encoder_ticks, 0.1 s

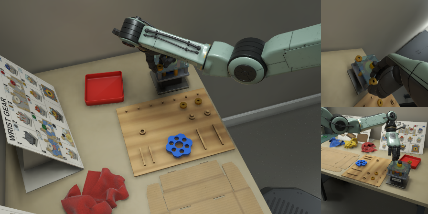R joints -9 48 48 -36 -108 104, 735 -15 966, 0 0 -100, -23 -97 0, 23, tips 20 35 149, 31 76 150, 8 78 150, -13 48 80. Torso joints 720. Base. Camera 263 716 1786, 34 -53 -77, -85 -52 -2
1941,2599,2595,1638,814,3237,23,20,35,149,31,76,150,8,78,150,-13,48,80,720,0,0,2048

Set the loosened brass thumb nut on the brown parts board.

1942,2599,2594,1638,814,3236,19,20,33,149,31,72,150,8,72,150,-13,48,80,720,0,0,2048
